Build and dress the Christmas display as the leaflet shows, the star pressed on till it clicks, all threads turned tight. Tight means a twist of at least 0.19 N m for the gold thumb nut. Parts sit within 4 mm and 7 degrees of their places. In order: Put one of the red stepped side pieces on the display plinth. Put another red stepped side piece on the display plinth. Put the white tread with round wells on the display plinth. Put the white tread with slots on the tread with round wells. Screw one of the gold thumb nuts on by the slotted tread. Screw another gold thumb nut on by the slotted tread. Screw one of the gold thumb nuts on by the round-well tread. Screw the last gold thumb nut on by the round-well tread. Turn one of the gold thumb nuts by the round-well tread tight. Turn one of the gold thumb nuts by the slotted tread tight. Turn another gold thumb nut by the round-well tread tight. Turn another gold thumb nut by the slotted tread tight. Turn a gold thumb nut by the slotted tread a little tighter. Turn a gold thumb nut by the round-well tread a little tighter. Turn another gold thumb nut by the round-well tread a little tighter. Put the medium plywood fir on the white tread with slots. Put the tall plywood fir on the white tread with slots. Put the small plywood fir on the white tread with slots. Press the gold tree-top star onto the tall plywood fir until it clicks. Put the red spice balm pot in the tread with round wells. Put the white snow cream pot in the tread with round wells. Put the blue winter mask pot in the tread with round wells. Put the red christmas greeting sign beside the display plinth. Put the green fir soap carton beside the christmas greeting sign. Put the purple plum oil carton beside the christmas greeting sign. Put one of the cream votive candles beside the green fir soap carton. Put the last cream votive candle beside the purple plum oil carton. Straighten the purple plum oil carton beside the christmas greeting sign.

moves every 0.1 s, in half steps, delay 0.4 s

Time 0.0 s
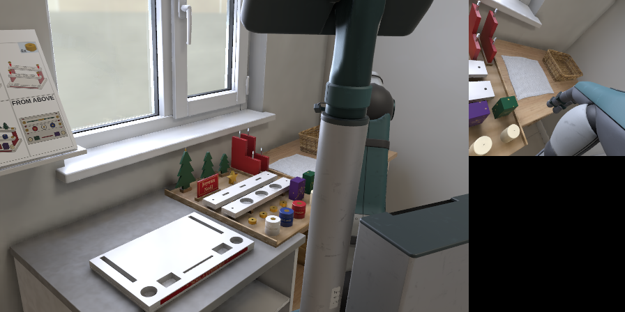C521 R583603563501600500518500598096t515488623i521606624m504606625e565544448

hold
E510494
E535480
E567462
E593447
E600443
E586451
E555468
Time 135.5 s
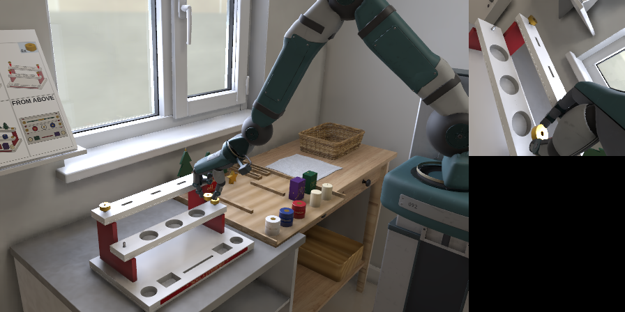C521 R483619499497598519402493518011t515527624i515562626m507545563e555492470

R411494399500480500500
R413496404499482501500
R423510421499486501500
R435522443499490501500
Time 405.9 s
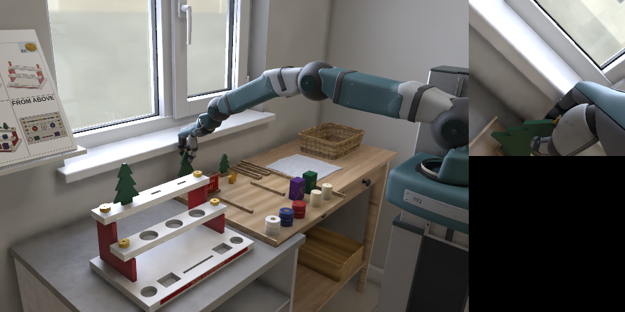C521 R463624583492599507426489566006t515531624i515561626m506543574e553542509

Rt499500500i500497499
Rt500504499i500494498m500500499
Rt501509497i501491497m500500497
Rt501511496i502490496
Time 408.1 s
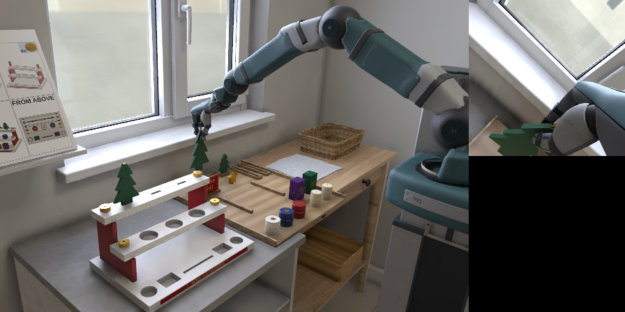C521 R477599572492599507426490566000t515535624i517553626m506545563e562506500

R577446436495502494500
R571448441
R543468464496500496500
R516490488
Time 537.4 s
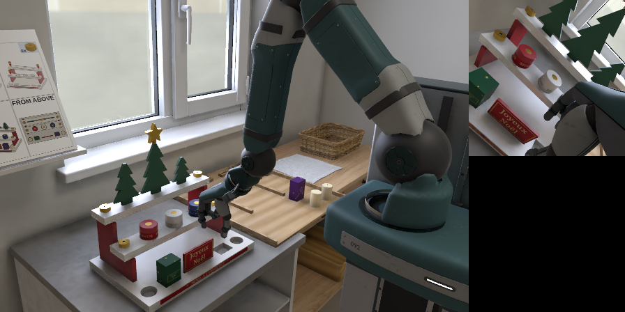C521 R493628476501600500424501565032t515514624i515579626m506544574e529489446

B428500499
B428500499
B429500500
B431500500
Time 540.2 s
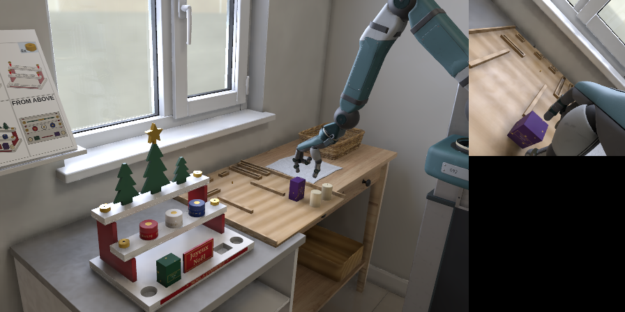C521 R562628572501600500425501566033t515514624i515579626m506544574e611493534

R501526499
R503550497
R501554499
R500546500
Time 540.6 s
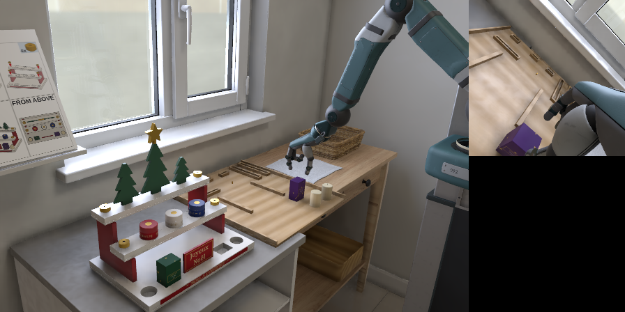C521 R559628576501600500425501566033t515514624i515579626m506544574e609495535

R501528499
hold
R500500500
Rt500505500i500495500
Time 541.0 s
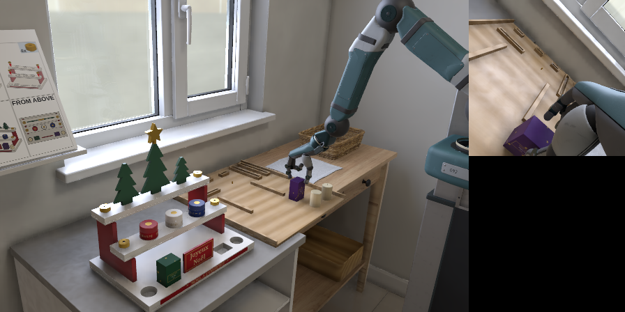C521 R559638575501600500425501566033t515514624i515579626m506544574e606501539

hold
Rt500505500i500495500
Rt500504500i500494500
Rt500504500i500494500
Ri500494500
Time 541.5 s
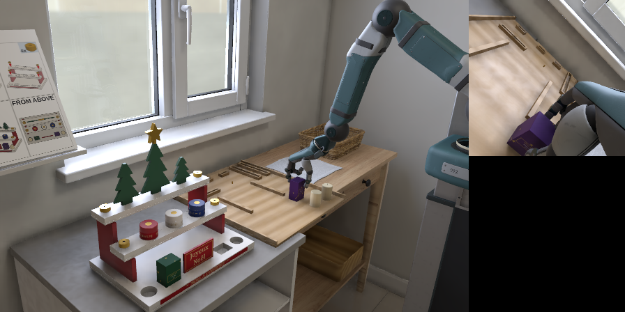C521 R559640575501600500425501566029t515516624i515577626m506544574e604504540

Rt500504500i500494500
Rt500504500i500499500
Rt500502500i500496499
Rt501507499i501491498m500500498
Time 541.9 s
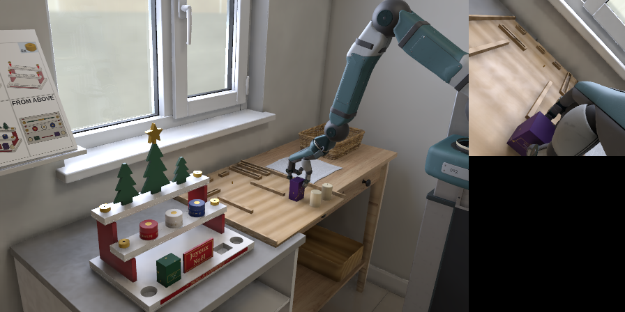C521 R559640575501600500425501566021t515521624i515571626m506543574e604504540

Rt501511497i502485496m500500497
Rt501512497m500500497
Rt501514497i502485496m500500497
Rm500500497
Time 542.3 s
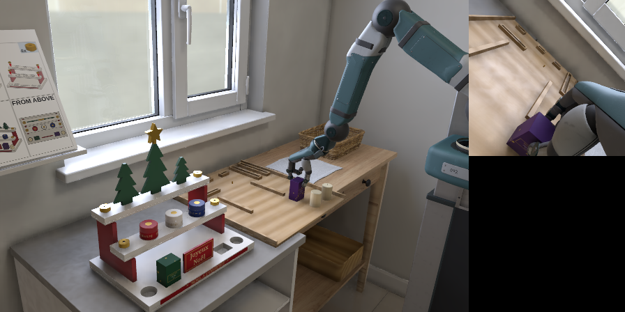C521 R559640575501600500425501566019t515522624i515570626m506543574e604504540

Rm500500497
Rm500500497
hold
R500496500m500500497
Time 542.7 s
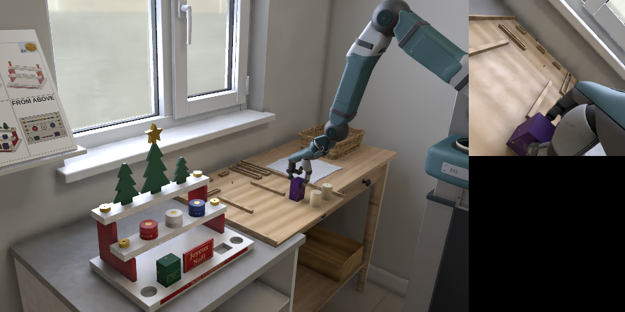C521 R559640575501600500425501566018t515522624i515567625m506544570e604504540

R500480500
R501460499m500500497
R507440493
R514424486
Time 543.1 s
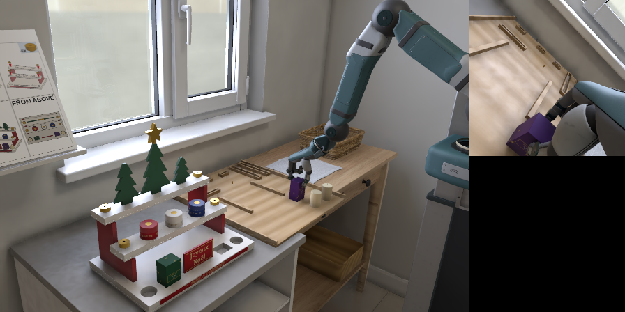C521 R559640575501600500425501566018t515522624i515567625m506544567e604504540

R524416476501500501500i502487497m500501499
R535420468503500503500
R554444455506502509500
R565472446508502511500
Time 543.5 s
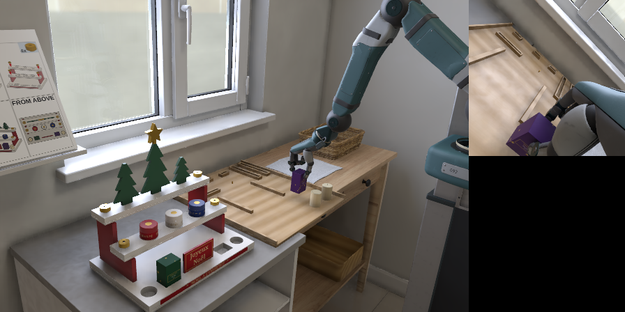C521 R560630574500600500425500566018t515522624i515567625m506544564e608497537

R544490465507502507500
R514498489
R500502500
R500502500499500499500
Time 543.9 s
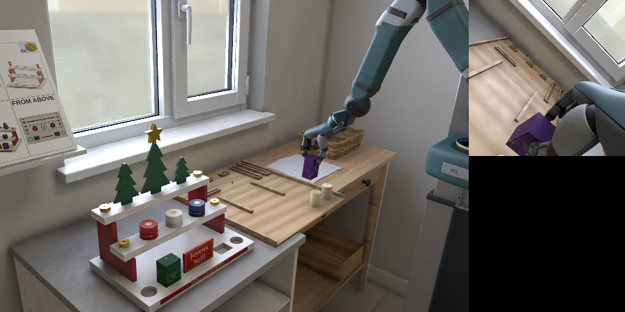C521 R571615565494600505426493567019t515523624i516567626m506545563e621482525

hold
B505500500
B513500500
B523500500
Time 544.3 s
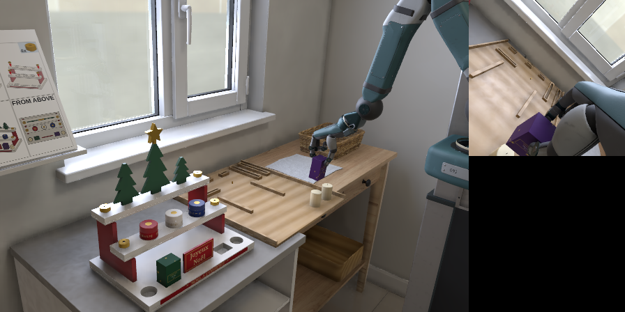C521 R573615563494600505426492567019t515523624i516567626m506545563e621481525

B532500500
B540500500
B547500500
B554500501
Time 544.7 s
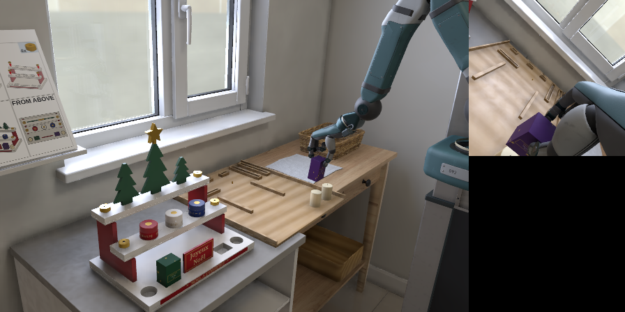C521 R571615561494600505426492567019t515523624i516567626m506545563e620481523

B560500501
B564500500
B567500500
B568500500
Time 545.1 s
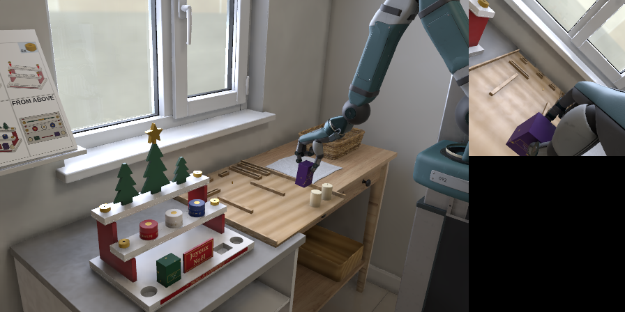C521 R558615548494600505426492567019t515523624i516567626m506545563e608481511

B569500501
B568500501
B565500500
B561500500
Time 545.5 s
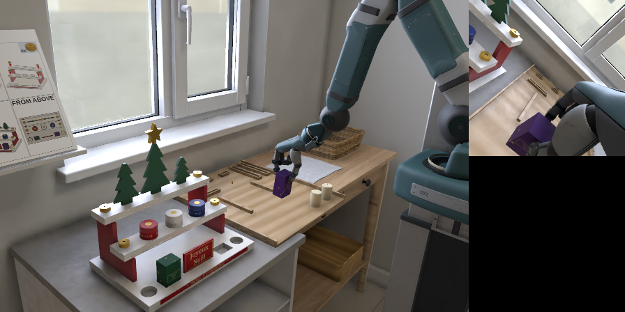C521 R537615527494600505426492567019t515523624i516567626m506545563e588481492

B556500500
Rt502514497i501486496 B550500500
B543500500
B535500501
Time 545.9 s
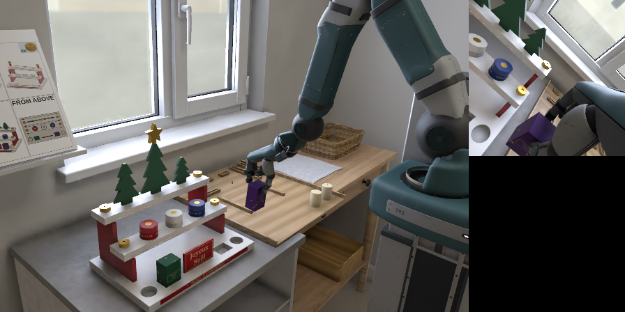C521 R516615506494600505426492567019t515523624i516567626m506545563e567481471

B527500501
B518500500
hold
hold
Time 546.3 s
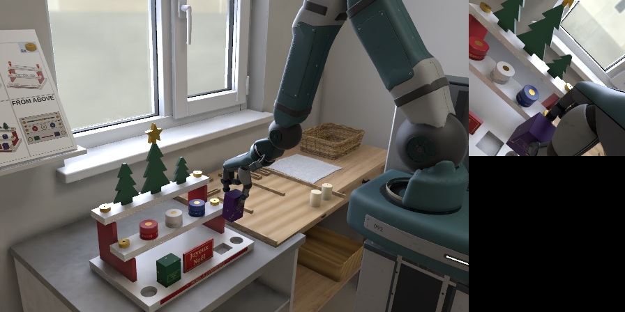C521 R500615490494600505426492567019t515523624i515567625m506545563e549481452

hold
hold
hold
R499542499501496499500
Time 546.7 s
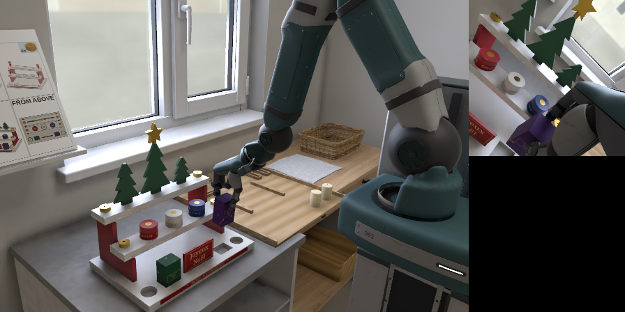C521 R497615487494600505426492567019t516523624i515567625m506545563e546481449

R497582500503494497500
R493588501
R493570501503498500500
R499542501
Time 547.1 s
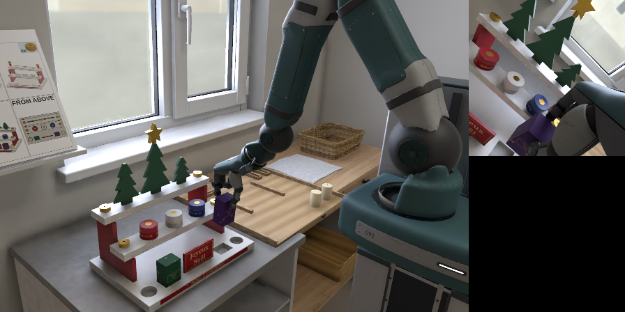C521 R497616487494600506426492567019t516523624i515567625m506545563e546481449

R500520500
R500508500
hold
hold
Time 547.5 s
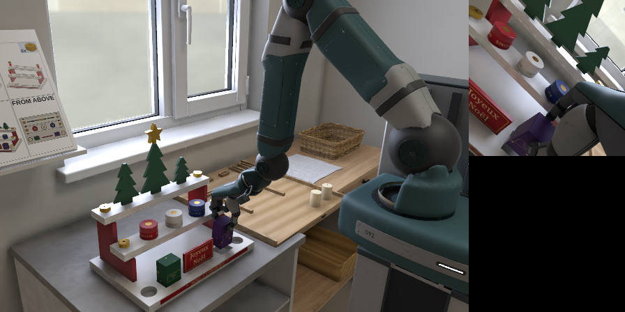C521 R496633487495600507424492564019t516523624i515567625m506545563e534494459

R501500501t500514497
R501504501
R500506500
R501506499
R504504496
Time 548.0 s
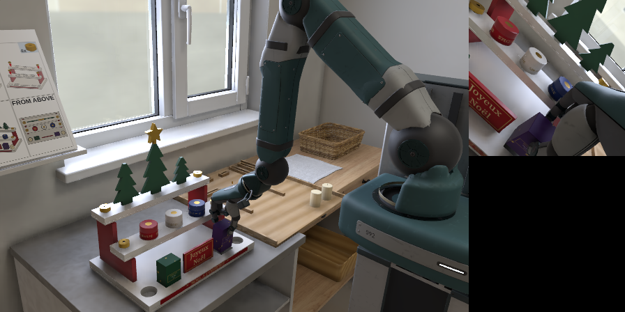C521 R496635488495600507424491564019t515523624i515567625m506545563e532497461

R506502494
R501500499496500496500
R497502503492500491500
R494502506492500491500
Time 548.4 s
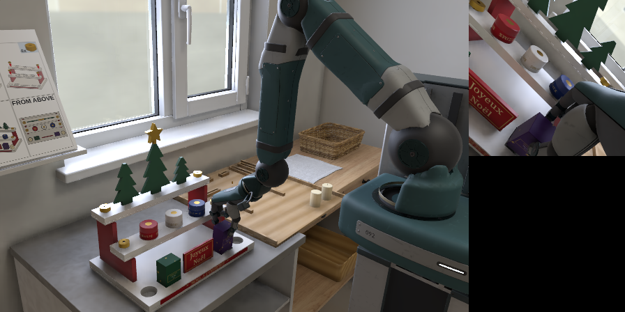C521 R497636488495600507424491564018t515523624i515567625m506545563e532498461

R494502506493500490500
R496502504
R497504503497500497500
hold
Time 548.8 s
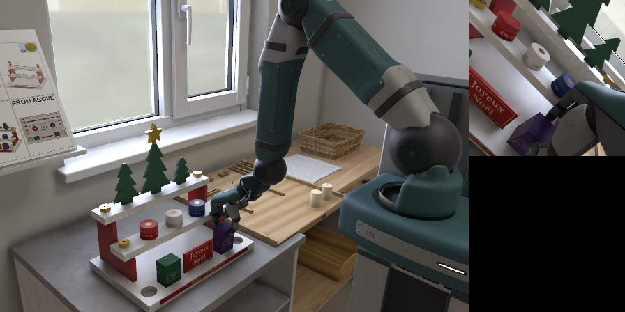C521 R497636488498600504424496565019t515523624i515567625m506545563e532498461

R500500500499500499500
R500500500
hold
hold
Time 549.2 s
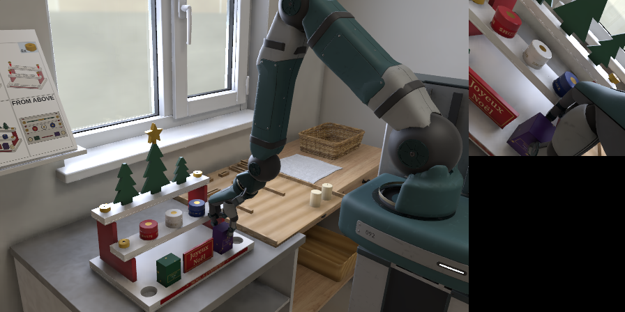C521 R496637488502600500424501565019t515523624i515567625m506545563e532498461

R500504500
R500510500
R500512500
R500512500
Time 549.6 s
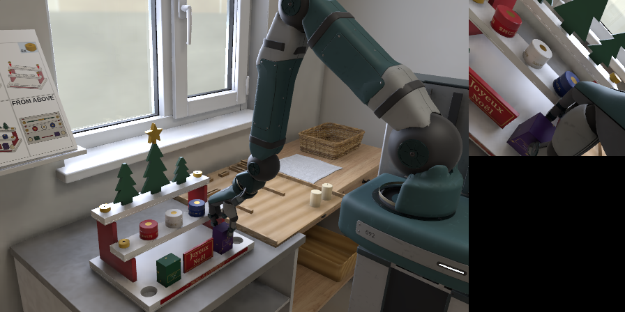C521 R496637488503600500424502565019t515523624i515567625m506545563e532498461

hold
hold
hold
Rt500507499i502493499
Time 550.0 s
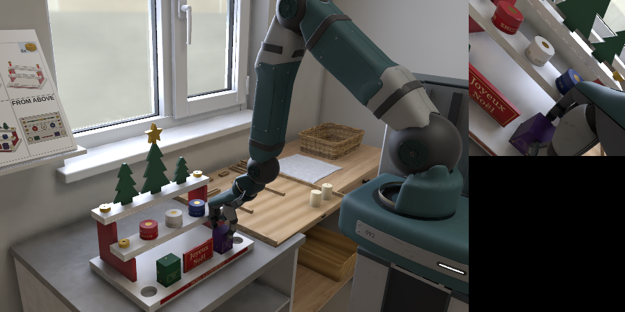C521 R496639488503600500424502565019t515523624i515567625m506545563e531499462

Rt499500500i500499500
Rt500498500i500502500
Rt500496500i499504500
R500502500t500493500i500509500m500499503
Rt500495500i500508499m500500506
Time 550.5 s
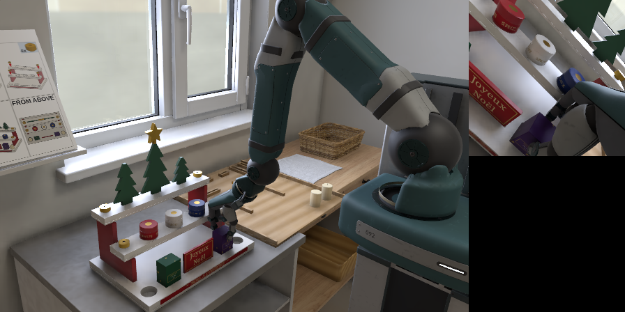C521 R496640488503600500424502565019t515522624i515567626m506545563e531500462

Rt501499500i501504499m500500506
Rm500500506
R500484500m500499505
R500460500m500499504
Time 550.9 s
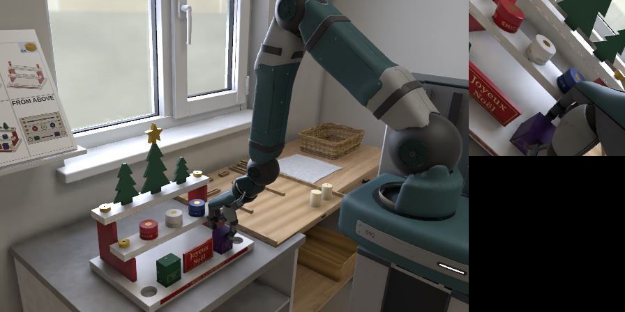C521 R496640488503600500424502565025t515518624i514573626m506544564e530500462

R502444482500496500500t500497500i500503500
R503440452501488499500
R483454426503478497500
R447478415504466499500
